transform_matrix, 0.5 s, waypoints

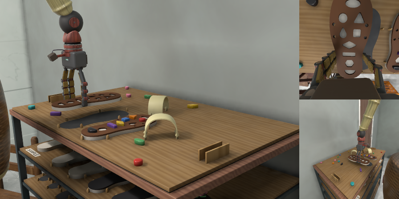R 428 -115 79, 0 2 -100, -7 -100 -2, 90. Base. Camera -280 -1153 369, 71 67 -24, 68 -73 -3
matrix: 0.997 -0.071 0.000 0.428 -0.071 -0.997 0.016 -0.115 -0.001 -0.016 -1.000 0.079; gripper: 0.090
base: 0.000 0.000 0.000

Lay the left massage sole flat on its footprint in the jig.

matrix: 0.992 -0.124 -0.001 0.416 -0.124 -0.992 0.002 -0.177 -0.001 -0.002 -1.000 0.056; gripper: 0.078
